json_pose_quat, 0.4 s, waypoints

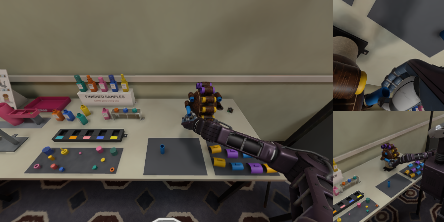R 570 -123 915, 100 0 0, 0 50 -87, 15, tips 12 25 104, 20 53 105, 5 52 105, -8 36 47, -19 35 42. Base. Head 0 42. Camera 134 -3 1337, 74 0 -67, -1 -100 0
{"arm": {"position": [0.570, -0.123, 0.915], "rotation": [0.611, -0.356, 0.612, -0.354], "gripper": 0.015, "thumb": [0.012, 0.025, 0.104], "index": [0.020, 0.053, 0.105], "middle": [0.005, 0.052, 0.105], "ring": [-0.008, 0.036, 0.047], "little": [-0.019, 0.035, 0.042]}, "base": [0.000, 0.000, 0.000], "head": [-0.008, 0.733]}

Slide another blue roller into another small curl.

{"arm": {"position": [0.603, -0.123, 0.915], "gripper": 0.000, "thumb": [0.012, 0.035, 0.101], "index": [0.019, 0.049, 0.103], "middle": [0.005, 0.046, 0.103], "ring": [-0.009, 0.035, 0.047], "little": [-0.018, 0.035, 0.042]}}
